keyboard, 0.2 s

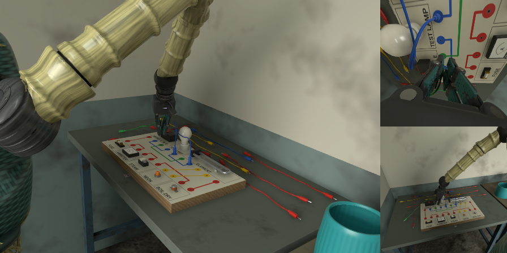R -91 452 1268, -7 95 29, -97 0 -23, 10. Base. Camera 566, 2 33 95, 100 -5 0

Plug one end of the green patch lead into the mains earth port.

> d3 f21 w1 x10
